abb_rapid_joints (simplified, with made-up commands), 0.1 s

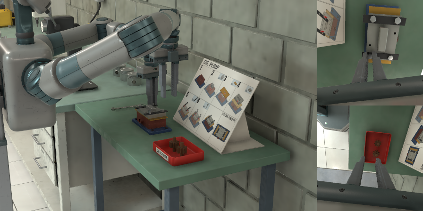R joints 138 53 -120 118 -62 87 147, 481 -302 243, 0 0 -100, 100 0 0, 30. L joints 98 24 -95 103 97 -87 2, 576 64 91, 0 0 -100, -97 -25 0, 12. Torso joints 642. Camera -248 -1834 756, 39 87 -31, 91 -41 0
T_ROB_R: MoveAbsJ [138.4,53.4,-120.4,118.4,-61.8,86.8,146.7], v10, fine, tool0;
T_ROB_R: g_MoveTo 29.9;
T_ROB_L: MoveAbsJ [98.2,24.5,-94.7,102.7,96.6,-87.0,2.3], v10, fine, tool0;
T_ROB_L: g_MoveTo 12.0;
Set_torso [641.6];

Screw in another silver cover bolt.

T_ROB_R: MoveAbsJ [138.3,53.4,-120.5,118.5,-61.8,86.8,146.7], v10, fine, tool0;
T_ROB_L: MoveAbsJ [97.2,24.7,-93.4,102.8,96.1,-88.0,-34.2], v60, fine, tool0;
T_ROB_L: g_MoveTo 0.0;
